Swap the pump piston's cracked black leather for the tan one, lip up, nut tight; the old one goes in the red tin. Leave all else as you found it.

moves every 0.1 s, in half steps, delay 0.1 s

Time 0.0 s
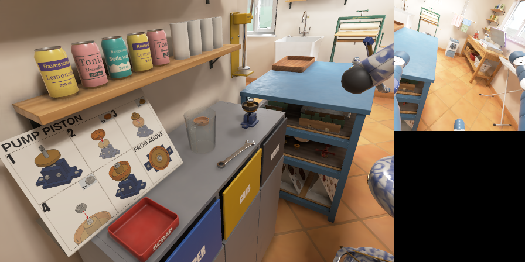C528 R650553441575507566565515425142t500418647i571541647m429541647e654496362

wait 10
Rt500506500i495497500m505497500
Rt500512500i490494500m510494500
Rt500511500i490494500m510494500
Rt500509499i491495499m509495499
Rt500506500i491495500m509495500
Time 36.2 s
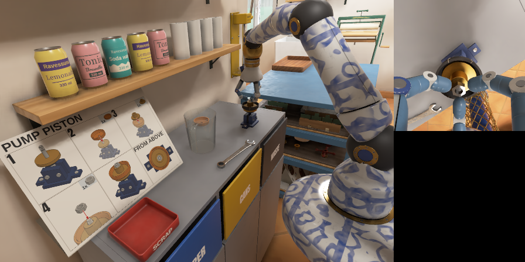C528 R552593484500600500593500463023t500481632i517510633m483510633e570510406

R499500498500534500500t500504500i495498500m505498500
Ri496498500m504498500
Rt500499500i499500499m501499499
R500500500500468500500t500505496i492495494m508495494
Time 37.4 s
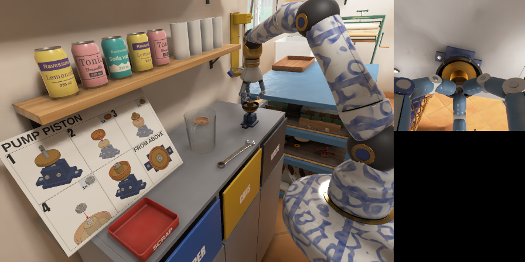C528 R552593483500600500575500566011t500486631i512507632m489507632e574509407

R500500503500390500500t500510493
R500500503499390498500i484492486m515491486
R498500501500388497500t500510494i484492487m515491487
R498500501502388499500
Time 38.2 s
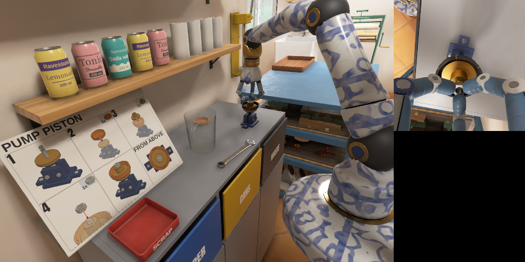C528 R552593484500600500431500572011t500486631i512507632m489507632e581509410

R497502500502390499500
R499502498500390500500
R499502498499390498500
R499502498500390497500
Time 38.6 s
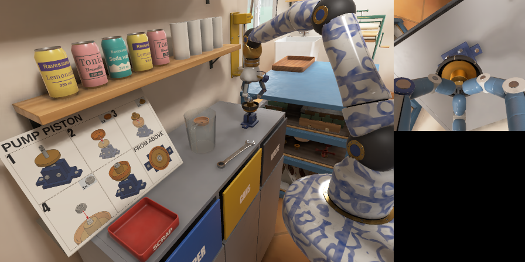C528 R552592484500600500400500501011t500486631i512507632m489506632e586509412

R499504498500390497500
R500504497500390497500
R502504499500390497500t500509494i484493488m514491488
R502504499499388498500
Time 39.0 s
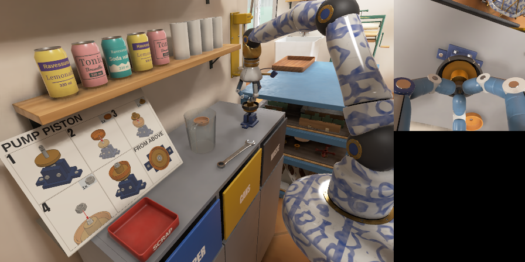C528 R552592483500600500430500428011t500486631i512506632m489506632e589510413

R502504499499390498500
R502502499500422500500
R502500499500466500500
R502490499500492500500
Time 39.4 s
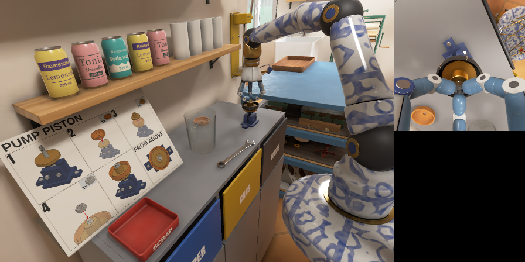C528 R552592483500600500488500401011t500485631i512506632m489506632e593511415

R502480499t500507496i487495490m512493490
R502476499t500506497i488496492m510494492
R500480500
R498488501
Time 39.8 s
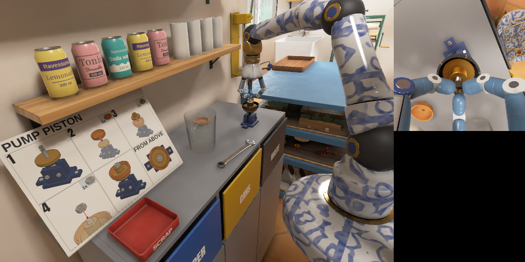C528 R552588483500600500489500401011t500485632i512507632m489506632e593510414

Ri489497492m509494492
hold
Rt500506496i490497493m509495493
hold
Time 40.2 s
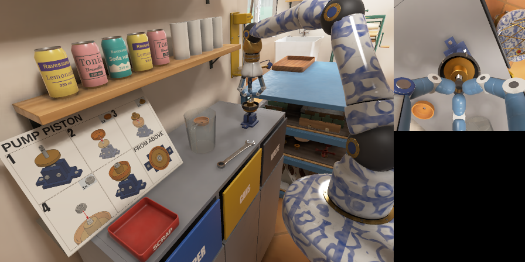C528 R552588483500600500489500401011t500485632i512507632m489506632e593510414

R508500504500510500500
R519500511500524500500
R525500516500532500500
R528502516500536500500
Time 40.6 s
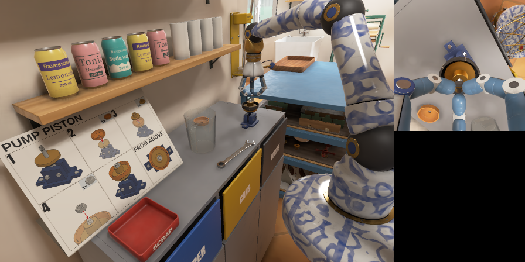C528 R554588485500600500478500403011t500485632i512507632m489506632e593510414

R529502518500536500500
R529504518500536500500
R529508518500538500500
R529510518500538500500
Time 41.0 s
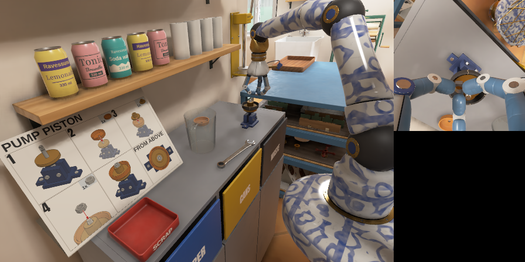C528 R560588488500600500453500412011t500485632i512507632m489506632e594511415

R529510518500536500500i489497493m510494492
R528514519500536500500i490497494m509495493
R528520519500538500500
R529526518503538500500
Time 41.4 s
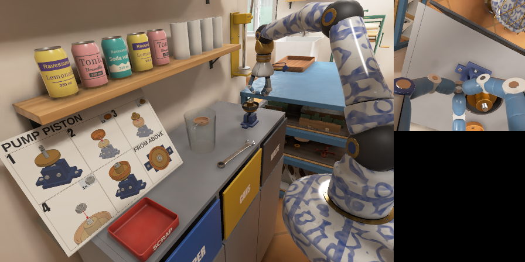C528 R566591492500600499431500428011t500485632i512507632m489506632e595513417

R529538518503536500500
R528554516500534500500
R525576516500532500500
R522590515500528500500
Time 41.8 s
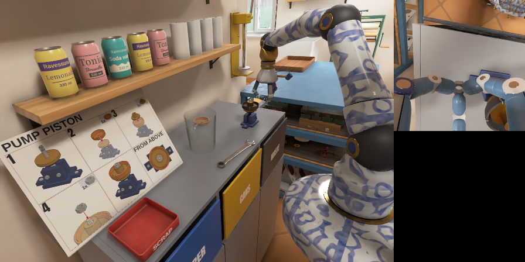C528 R572601496500600500414500448011t500485632i512507632m489506632e595515420

R516586510500520500500
R508574507502512499500t500507495i488496492m511493491
R502550503t500509494i487495491m512493490
R500530500501502502500t500508495i488495492m511493491
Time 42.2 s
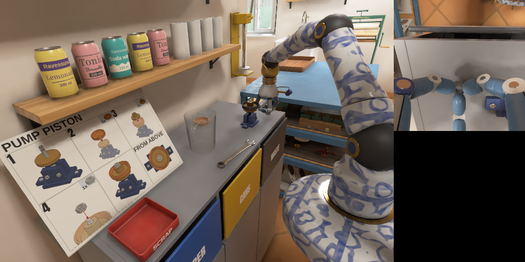C528 R575618497501600500408500460011t500485632i512507632m489506632e595521425

R502514499t500504497i494498496m505497496
Rt500499500i500500501m500500501
R500504500i501500500m499500500
Rt500497501i502501500m498501500
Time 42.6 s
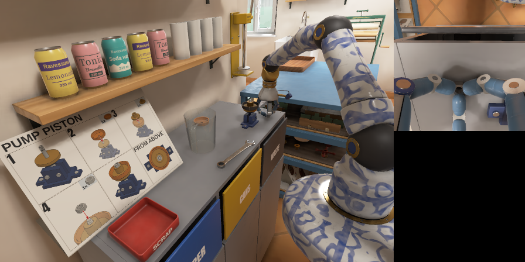C528 R575621497500600500408500461012t500485631i511507632m488506632e596522426

Rt500497501i503501500
Rt500495500i504502500m496502500
Ri504502500m496502500
Rt500498500
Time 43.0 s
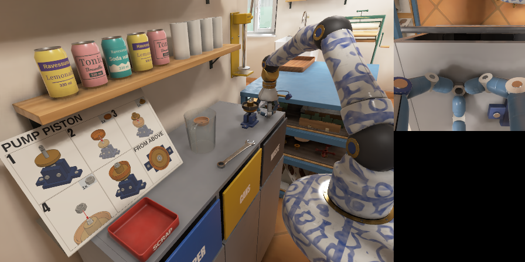C528 R575621497500600500408500460019t500481632i515509632m485508632e596522426

Ri502501501m498502501
R500486500
R500468500t500499501i501501501m499501501
R493446495500498500500t500494500i506503500m494504500
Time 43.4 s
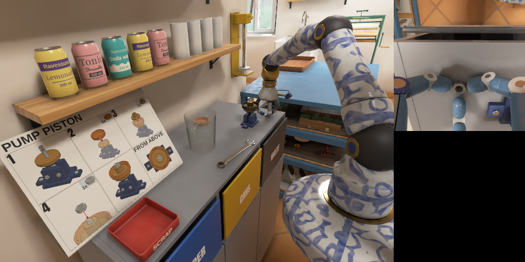C528 R575619497500600500408500460024t500480632i517510632m483510633e596522426

R487428490500496500500t500492500i507504500m493504500
R476418483500492500500t500494500
R464416477499488498500
R451424470499484498500
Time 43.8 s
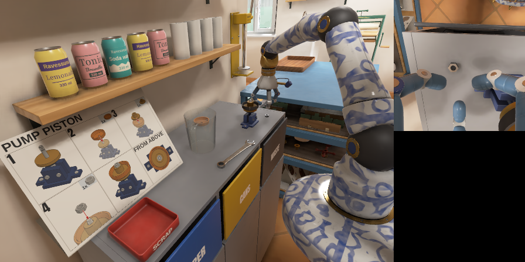C528 R571604495500600501410500457038t500472633i523514632m477513633e595517421

R437438463500480500500
R430452456498476501500
R426466454497476500500
R441494465497482500500
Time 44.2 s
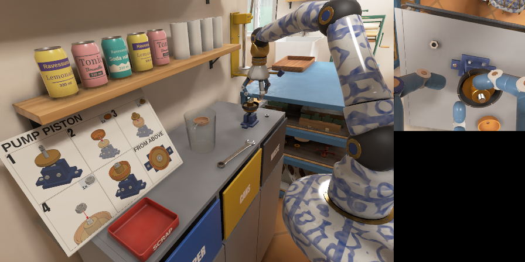C528 R558592487500600500418500443040t500472633i524514632m476514633e591511415

R467526480500490500500e497502502
R488536494
R499528498
R500514500
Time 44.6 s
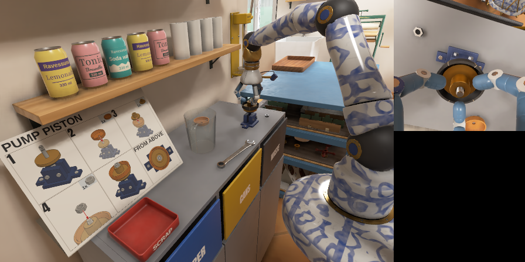C528 R552596484500600500421500438040t500472633i524514632m476514633e589511414

hold
hold
R500500500t500506500i497498500m503498500
Rt500511500i492495500m508495500
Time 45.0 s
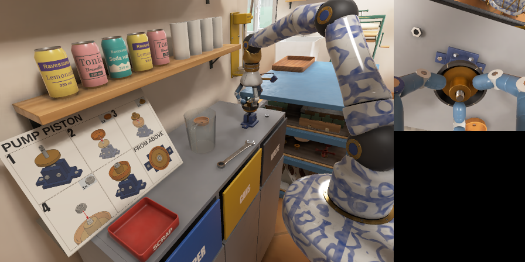C528 R552597484500600500421500438039t500472633i524514632m476514633e589511414

Rt500511500i490494500m510494500
Rt500503498i496497497m505497497
Rt500508494i488493491m512493491
Rt500515488i480488482m520488481
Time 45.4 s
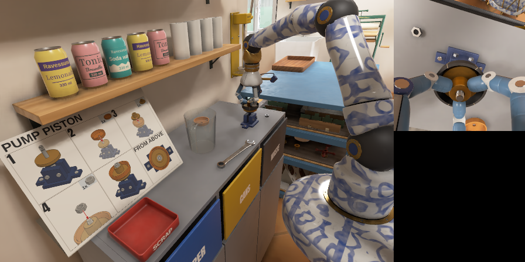C528 R552597484500600500421500438024t500481633i518510632m482510632e589511414

Rt500518486i477487479m523487479
Rt500517487i477487480
hold
hold
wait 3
